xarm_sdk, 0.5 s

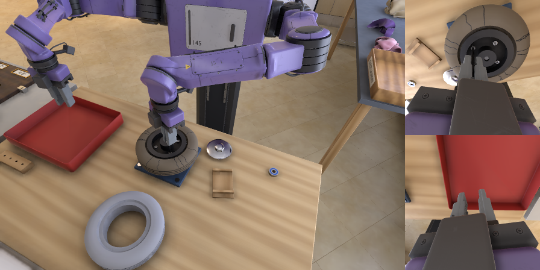R 431 -420 172, 0 0 -100, 0 -100 0, 25. L 483 -57 142, 0 0 -100, -61 -79 0, 8. Base. Camera 898 123 637, -67 -13 -73, -22 98 2
right.set_servo_cartesian([431.1, -419.9, 171.6, 179.9, 0.1, 0.2])
right.set_gripper_position(222)
left.set_servo_cartesian([483.2, -57.5, 142.2, -180.0, -0.1, -37.8])
left.set_gripper_position(73)
base.move(0.0, 0.0, 0.0)

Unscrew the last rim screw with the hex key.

left.set_servo_cartesian([483.1, -62.5, 143.2, -179.9, 0.0, 41.9])
left.set_gripper_position(0)
base.move(-0.1, 0.0, 0.0)
